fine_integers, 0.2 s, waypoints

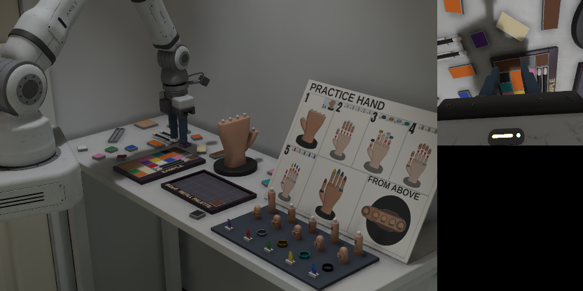R 496 272 57, 0 0 -100, 24 -97 0, 37. Base. Camera -34 -1532 737, 31 88 -35, 94 -35 -4
49602,27204,5727,31162,3811,19,3697,0,0,0

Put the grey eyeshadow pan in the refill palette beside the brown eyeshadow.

51778,32819,5709,31272,3670,46,3697,13,0,1
